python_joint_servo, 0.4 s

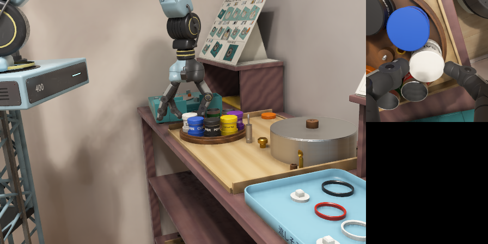R joints -27 37 15 124 -24 23 -119, 463 339 89, 0 0 -100, -100 -2 0, 48, tips 0 -37 175, 30 95 176, 0 34 177, -30 95 176. Torso joints 562. Camera 700 -925 402, -20 95 -26, 98 18 -7
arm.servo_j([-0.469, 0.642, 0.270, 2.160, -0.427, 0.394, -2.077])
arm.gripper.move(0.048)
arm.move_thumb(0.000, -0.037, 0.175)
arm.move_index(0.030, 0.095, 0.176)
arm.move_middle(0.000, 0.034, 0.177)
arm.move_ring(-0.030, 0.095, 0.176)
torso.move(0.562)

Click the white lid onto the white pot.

arm.servo_j([-0.478, 0.658, 0.259, 2.158, -0.431, 0.381, -2.073])
arm.gripper.move(0.032)
arm.move_thumb(0.000, -0.015, 0.169)
arm.move_index(0.030, 0.096, 0.176)
arm.move_middle(0.000, 0.002, 0.167)
arm.move_ring(-0.030, 0.096, 0.176)
